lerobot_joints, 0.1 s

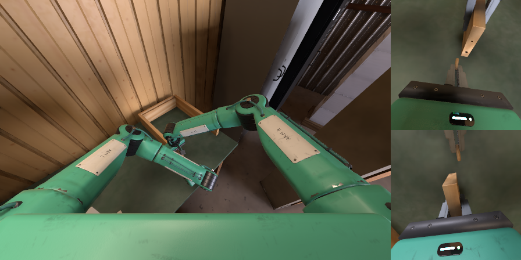R joints 80 -5 -120 73 -92 60 -143, 535 113 868, 0 -1 -100, -70 72 -1, 22. L joints 64 4 -122 97 38 -106 156, 438 49 837, 50 51 -70, 71 -71 -1, 6. Torso joints 786. Base. Head 0 50. Camera 133 0 1573, 64 0 -77, 0 -100 0
{"right_j1.pos": 80.1, "right_j2.pos": -5.2, "right_j3.pos": -120.3, "right_j4.pos": 72.6, "right_j5.pos": -91.9, "right_j6.pos": 59.5, "right_j7.pos": -143.1, "right_grip.pos": 20, "left_j1.pos": 63.5, "left_j2.pos": 3.5, "left_j3.pos": -122.1, "left_j4.pos": 96.9, "left_j5.pos": 37.7, "left_j6.pos": -105.5, "left_j7.pos": 156.1, "left_grip.pos": 5, "t1.pos": 786.4, "forward.pos": 0.0, "left.pos": 0.0, "turn_left.pos": 0.0, "pan.pos": -0.1, "tilt.pos": 50.0}

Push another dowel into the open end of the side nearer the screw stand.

{"right_j1.pos": 80.0, "right_j2.pos": -5.0, "right_j3.pos": -120.1, "right_j4.pos": 72.8, "right_j5.pos": -91.9, "right_j6.pos": 59.2, "right_j7.pos": -143.3, "right_grip.pos": 0, "left_j1.pos": 63.6, "left_j2.pos": 3.4, "left_j3.pos": -122.0, "left_j4.pos": 96.3, "left_j5.pos": 37.7, "left_j6.pos": -105.1, "left_j7.pos": 155.6, "left_grip.pos": 0, "t1.pos": 786.4, "forward.pos": 0.0, "left.pos": 0.0, "turn_left.pos": 0.0, "pan.pos": -0.1, "tilt.pos": 50.0}
